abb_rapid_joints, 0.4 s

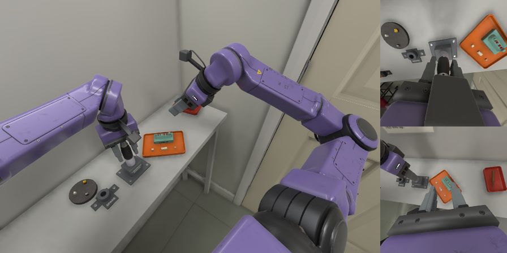R joints -31 83 -123 128 72 86 -19, 464 -317 196, 59 32 -74, 48 -88 0, 36. L joints 114 -13 70 59 93 100 -152, 491 -136 97, 0 0 -100, -10 -99 0, 38. Torso joints 613. Base. Camera 111 -55 533, 54 -48 -69, -67 -75 0
T_ROB_R: MoveAbsJ [-31.3,83.1,-122.8,128.0,72.1,85.6,-18.6], vmax, fine, tool0;
T_ROB_R: g_MoveTo 35.8;
T_ROB_L: MoveAbsJ [114.0,-12.7,70.3,58.5,92.6,99.5,-151.7], vmax, fine, tool0;
T_ROB_L: g_MoveTo 38.0;
Set_torso [613.4];
Set_base [0.0,0.0,0.0];

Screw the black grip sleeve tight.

T_ROB_L: MoveAbsJ [115.1,-13.0,68.7,58.5,95.1,98.6,-99.7], vmax, fine, tool0;
Set_base [-0.1,0.0,0.0];
